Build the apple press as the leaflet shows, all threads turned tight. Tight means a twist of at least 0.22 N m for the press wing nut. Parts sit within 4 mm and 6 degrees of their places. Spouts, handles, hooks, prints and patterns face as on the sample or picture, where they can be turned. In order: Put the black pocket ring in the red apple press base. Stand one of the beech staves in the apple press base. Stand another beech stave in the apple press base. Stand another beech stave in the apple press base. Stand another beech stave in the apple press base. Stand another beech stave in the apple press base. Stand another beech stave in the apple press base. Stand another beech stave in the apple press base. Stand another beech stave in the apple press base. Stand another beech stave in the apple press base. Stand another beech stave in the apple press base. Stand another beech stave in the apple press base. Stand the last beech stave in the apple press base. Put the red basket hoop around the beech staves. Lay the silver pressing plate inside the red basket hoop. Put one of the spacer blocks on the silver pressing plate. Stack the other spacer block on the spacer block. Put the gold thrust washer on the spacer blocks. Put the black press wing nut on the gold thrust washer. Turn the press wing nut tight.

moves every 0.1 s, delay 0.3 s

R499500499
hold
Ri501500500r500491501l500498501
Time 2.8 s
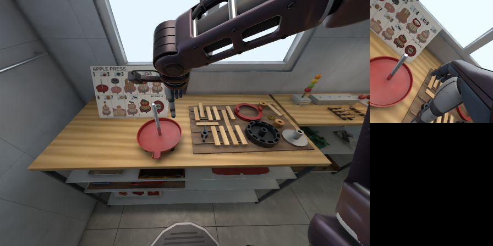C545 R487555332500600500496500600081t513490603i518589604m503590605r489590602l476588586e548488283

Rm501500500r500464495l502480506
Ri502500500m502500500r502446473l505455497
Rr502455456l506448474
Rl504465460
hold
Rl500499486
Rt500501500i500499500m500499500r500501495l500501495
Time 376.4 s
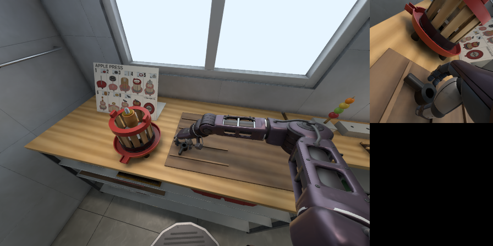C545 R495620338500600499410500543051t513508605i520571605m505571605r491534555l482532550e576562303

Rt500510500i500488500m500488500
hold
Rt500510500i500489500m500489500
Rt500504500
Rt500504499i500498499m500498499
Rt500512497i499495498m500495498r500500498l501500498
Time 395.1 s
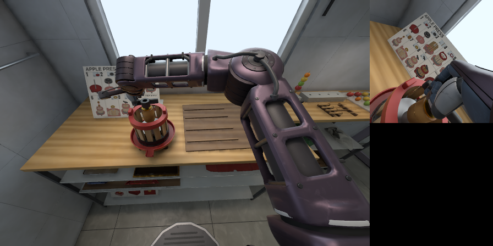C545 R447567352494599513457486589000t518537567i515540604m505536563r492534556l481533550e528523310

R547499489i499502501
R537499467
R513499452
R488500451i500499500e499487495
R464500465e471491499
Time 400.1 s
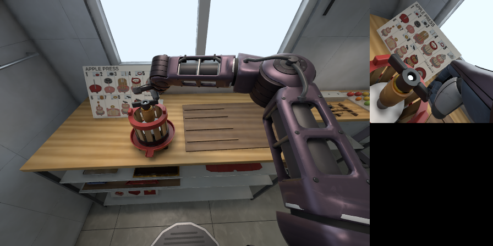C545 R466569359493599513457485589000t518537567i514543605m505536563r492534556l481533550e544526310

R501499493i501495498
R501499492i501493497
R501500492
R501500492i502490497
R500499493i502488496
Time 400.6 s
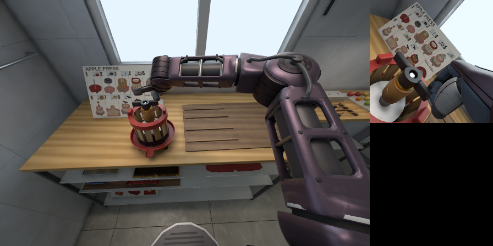C545 R467569357493599514457485589000t518537567i514545606m505536563r492534556l481533550e545525310

R500499492i502486496
R499500492
R500499498500500500500i503484495
Ri503482494
Ri503482494
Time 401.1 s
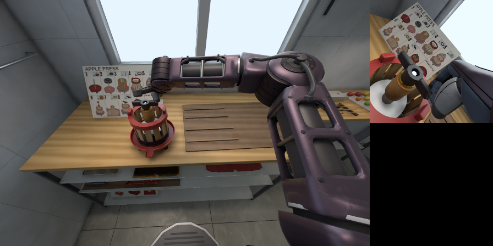C545 R467569355493599514458485589000t518537567i513549607m505536563r492534556l481533550e546525309

Ri503483494
Ri503483493
Ri503482493
R500500495500499500500i504481492
R498498499i503481492
R495495504i503480491
R495486504i504481491
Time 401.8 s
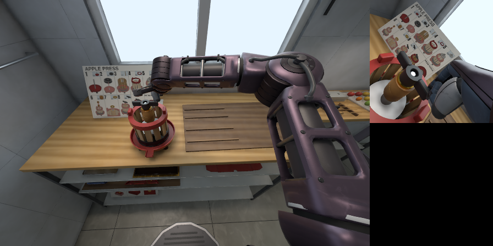C545 R468569356493599514458485589000t518537567i514545606m505536563r492534556l481533550e546525309

R497475500
R501467493i503486493
R506465487i500499500
R513470479i499506503
R518475471i499507503e523480487
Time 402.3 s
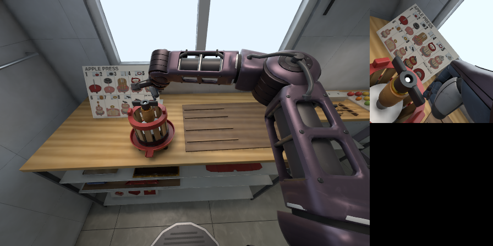C545 R466564358493599513457485589000t518537567i516531601m505536563r492534556l481533550e544524309

R521479466i499505502e526481485
R521481466i499504501
R514487476
R506493489
hold
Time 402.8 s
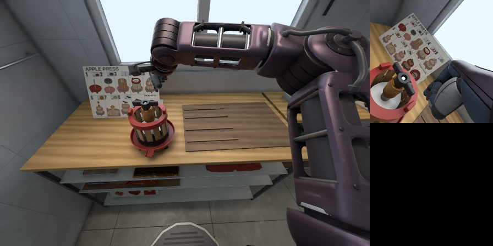C545 R473550347493599514457484589000t518537568i515538604m505536563r492534556l481533550e553515304

Ri500501500
hold
hold
Ri500501500
Rt500501503i499505501m500500501
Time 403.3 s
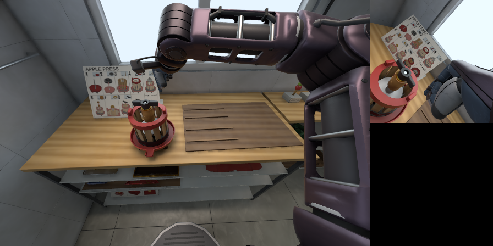C545 R477546341493599514457485589000t518537568i515538604m505536563r492534556l481533550e557512302

Rt499497518i498519505m499502513r500499506l500499502
Rt497481534i499536504m498515532r499504527l501498516
Rt496462534i503545500m498542540r498524543l498513535
Rt496458520i504535497m499549529r497547540l495542537
Rt498468505i504521496m500535512r499552521l495553521
Rt499483498m500519501r500531506l497540504
Rm500508499r501515498l500521494
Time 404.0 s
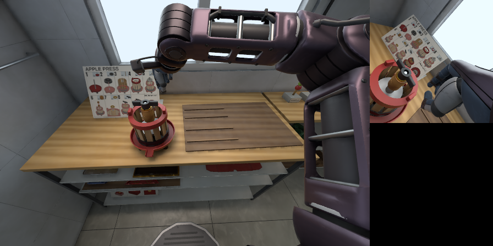C545 R477546341493599513457485589024t515523599i514569608m504549594r491536581l482531567e557512302

Rr500507498l500509496
hold
Rm500501500
Rr500501500
hold
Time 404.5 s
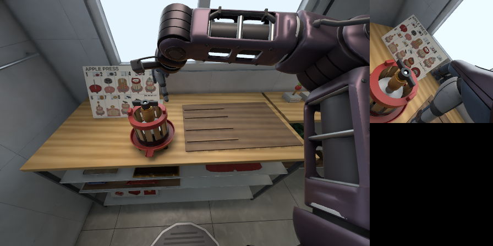C545 R477546341493599513457485589081t513490603i518589604m503589605r490587603l477585588e557512302

hold
hold
hold
hold
hold
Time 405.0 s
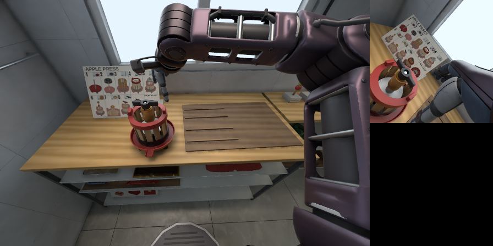C545 R477546341493599513457485589081t513489603i518589604m503590605r490590602l476588586e557512302

hold
hold
hold
hold
hold
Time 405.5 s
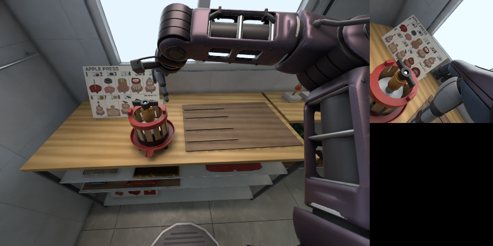C545 R477546341493599513457485589081t513489603i518589604m503590605r490590602l476588586e557512302

done
